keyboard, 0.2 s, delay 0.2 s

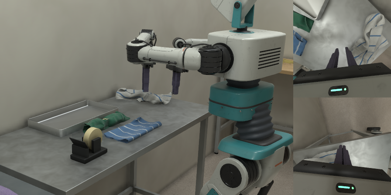R 172 584 2131, -3 100 -2, 59 0 -80, 2. L 12 526 1965, 0 100 0, -17 0 99, 28. Base. Camera 1446, 1 28 96, 100 -3 0

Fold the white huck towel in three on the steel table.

L> d8 f9 w11 e7
